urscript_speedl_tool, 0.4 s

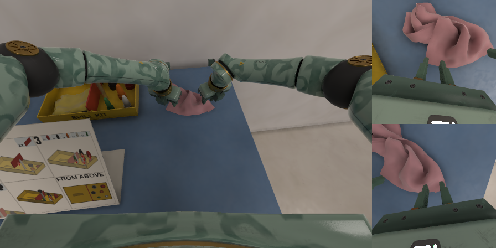R 91 538 468, -14 95 26, 89 1 45, 27. L -65 543 457, 11 95 28, 93 0 -38, 28. Base. Head 0 57. Camera 593, 0 84 54, 100 0 0

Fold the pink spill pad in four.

speedl(in_tool([-0.005, -0.001, 0.013, 0.00, 0.00, 0.00]), a=5) # right
rq_move(192) # right
speedl(in_tool([-0.006, -0.001, 0.010, 0.02, 0.01, 0.03]), a=5) # left
rq_move(191) # left
set_base([0.000, 0.000, 0.000])
set_head([0.00, 0.00])
